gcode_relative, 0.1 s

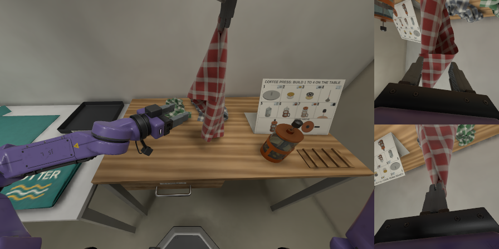R 541 -97 1370, 63 -14 -77, 22 97 0, 2. L 459 32 1135, 70 -68 -22, 70 72 0, 57. Base. Head 0 45. Camera 131 0 1404, 71 0 -71, 0 -100 0

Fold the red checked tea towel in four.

T1 G91 G1 X0.0 Y0.0 Z0.0 A0.0 B0.0 C0.0 S1.4
